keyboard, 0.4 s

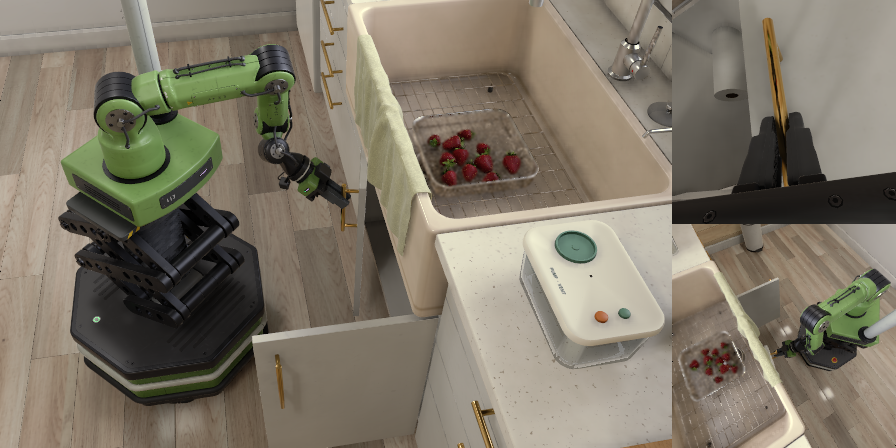R 29 1228 1191, 76 63 -13, 16 0 99, 12. Camera 1779, 1 74 67, 100 -1 0

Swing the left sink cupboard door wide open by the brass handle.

> a86 w29 i1 e10 j5 x4
